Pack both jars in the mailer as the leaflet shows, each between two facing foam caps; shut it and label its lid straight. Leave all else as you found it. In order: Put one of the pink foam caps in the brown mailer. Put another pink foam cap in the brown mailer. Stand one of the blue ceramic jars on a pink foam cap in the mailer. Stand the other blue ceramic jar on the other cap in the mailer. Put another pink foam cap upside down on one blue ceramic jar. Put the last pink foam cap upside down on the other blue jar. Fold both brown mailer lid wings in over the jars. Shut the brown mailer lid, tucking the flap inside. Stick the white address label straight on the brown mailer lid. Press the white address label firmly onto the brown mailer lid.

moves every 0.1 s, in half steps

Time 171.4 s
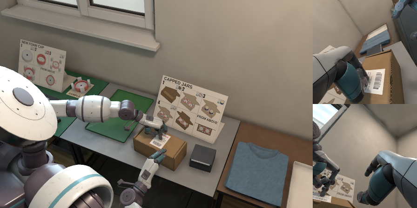C543 R504795473552531579533407515034t521520653i522596655m509554593e505795316 L502812518528596499404528505000t530446600i526440654m508446593e350754516

L484510478i500502499
L484510476
L484510478i500501500
L484510478
L486510480
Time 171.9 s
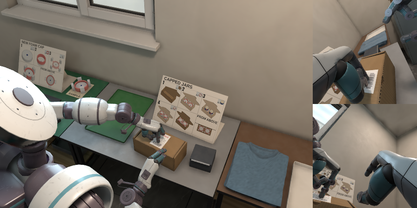C543 R504795473552531579533407515034t521520653i522596655m509554593e505795317 L499812513528596499404528505000t530446600i526440654m508446593e346755515

R500502500 L488504484i500503499
L494492490e494490506
L498472496
L500448500i500501500
L488438506500502500500i500499500
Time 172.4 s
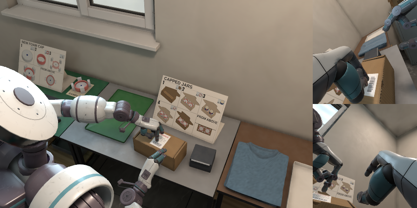C543 R504795473552531579533407515034t521520653i522596655m509554593e505795317 L498805511527596499404527505000t530446600i526441653m508446593e345752516

L470438514498506500500
L448440523498508502500
L436436531498508500500
L430434531500504500500
L430432529500498500500
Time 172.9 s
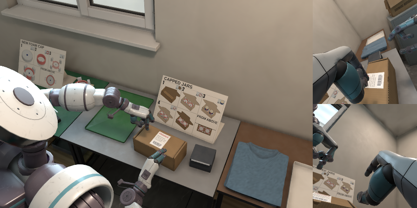C543 R504796473552531579533407515034t521520653i522596655m509554593e506795316 L483789518527596498404527509000t530446600i526441653m508446593e332740519

L438434523500494500500
L448442519498494500500
L460454515498496502500
L472468512
L484482508
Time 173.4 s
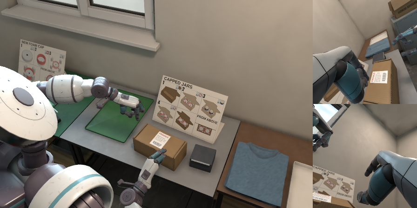C543 R504796473552531579533407515034t521520653i522596655m509554593e505795316 L472777522527596499404527506000t530446600i526441653m508446593e320731518

hold
L500498500500500500500
hold
hold
L510512500
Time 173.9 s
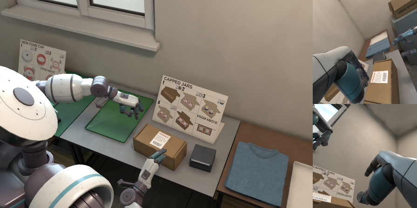C543 R504796473552531579533407515034t521520653i522596655m509554593e505795316 L472776522527596499404527506000t530446600i526441653m508446593e320730518

L520524500e520510504
L536542500e536522506
L548550505e546532507
L558562503e556542505
L560564505
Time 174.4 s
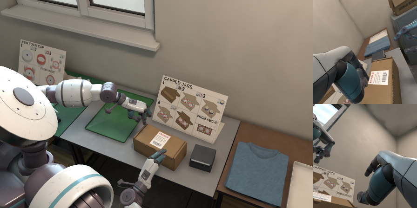C543 R504796473552531579533407515034t521520653i522596655m509554593e505795316 L483788523527596498404527506000t530446600i526441653m508446593e329737519

L562564505
L560568503500498500500
L560564503
L556560503
L546552503
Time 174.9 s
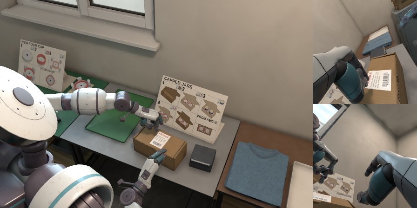C543 R504796473552531579533407515034t521520653i522596655m509554593e505795317 L498804523527596498404527505000t530446600i526441653m508446593e345747518

L536544500
L522532500
L514526498
L506520500
L502520500
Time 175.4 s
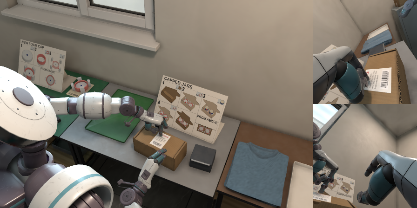C543 R504796473552531579533407515034t521520653i522596655m509554593e505795316 L503811523527596498404527505000t530446600i526441653m508446593e351752517

L500518500
L500516500
Li500498501e500498502
L500510500500500500500
L502510504
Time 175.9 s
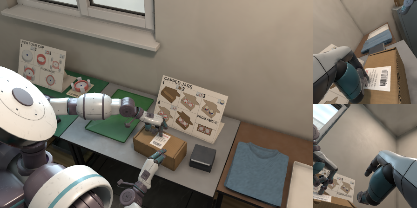C543 R504796473552531579533407515034t521520653i522596655m509554593e505795316 L503812524528596498404528505000t530446600i526441654m508446593e351752517

L504510506i499499500
L506510510
L508510512
L508510512i499497501
L506510512
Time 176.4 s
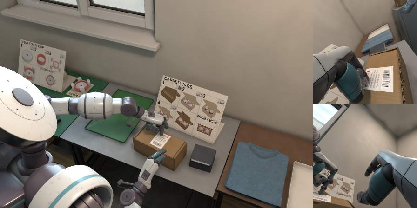C543 R504796473552531579533407515034t521520653i522596655m509554593e505795316 L504812525528596498404528505000t530446600i526442653m508446593e353752517

L506510512
L506510514
L508510514i499496501
L506510514
L504510510
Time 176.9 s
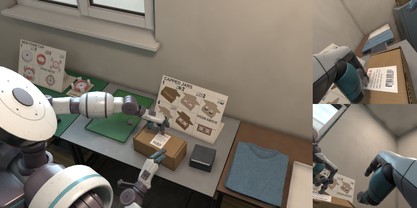C543 R504796473552531579533407515034t521520653i522596655m509554593e505795316 L505812527528596498404528505000t530446600i526441653m508446593e354752517

Li499496501
hold
L500508504
L502496504i499496501
L502478504i499495501
L500452504i499496501
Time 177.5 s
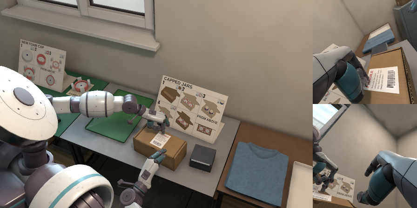C543 R504796473552531579533407515034t521520653i522596655m509554593e505795316 L506809528527596498404528505000t530446600i526440654m508446593e355752518

L494432504i500499500
L470430510500500502500
L444432519498498502500e448454515
L424434527498500502500i500499500
L414434529496502502500
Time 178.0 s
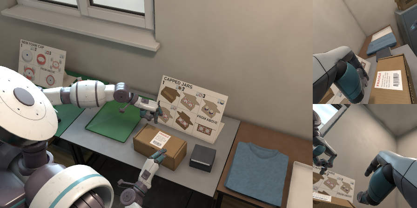C543 R504796473552531579533407515034t521520653i522596655m509554593e506795316 L494792532526596498404526504000t530446600i526441653m508446593e345742521

L414432525498504500500
L420428523
L430436515
L440444513500500500500
L454460507
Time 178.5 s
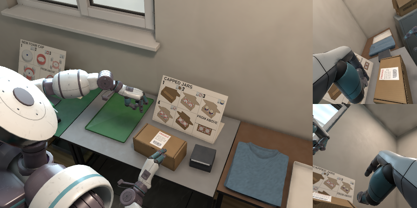C543 R504796473552531579533407515034t521520653i522596655m509554593e506795316 L476776537527596499404527505000t530446600i526441653m508446593e327731520

L468474508500500500500
L484488502
hold
hold
hold
Lt500499502i499495501
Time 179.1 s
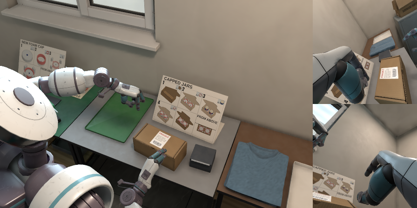C543 R504796473552531579533407515034t521520653i522596655m509554593e505795316 L473773537527596498404527505000t530446600i526441653m508446593e323729519

Lt499500519i498479505m500499513
Lt495520545i498461505m498488537
Lt493555550i501443501m497454556
Lt494562530i504449496m498429544
Lt497545506i506467494m500439520
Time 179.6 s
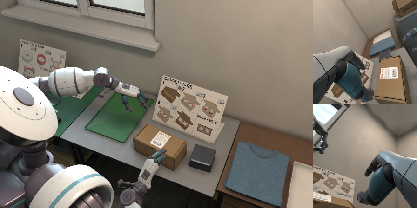C543 R504796473552531579533407515034t521520653i522596655m509554593e505795316 L473773537527596498404527505079t523493655i526384657m505403652e323729519

Lt499520497i504486497
Lt499508498m500490499
Li500498500m500497500
hold
hold
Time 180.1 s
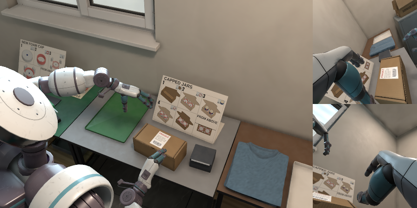C543 R504796473552531579533407515034t521520653i522596655m509554593e505795316 L473773537527596498404527505119t522513652i530370653m506370654e323729519

hold
hold
hold
hold
hold
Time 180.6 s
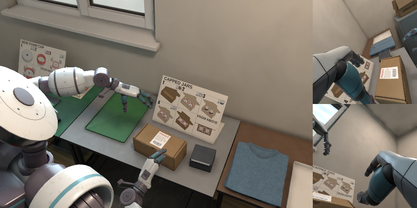C543 R504796473552531579533407515034t521520653i522596655m509554593e505795316 L473773537527596498404527505119t522514652i530370653m506370655e323729519

hold
hold
hold
hold
hold
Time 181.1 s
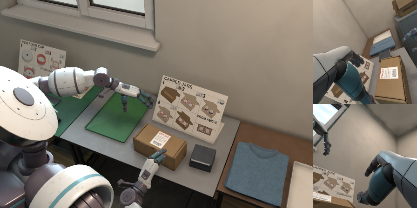C543 R504796473552531579533407515034t521520653i522596655m509554593e505795316 L473773537527596498404527505119t522514652i530370653m506370655e323729519

done
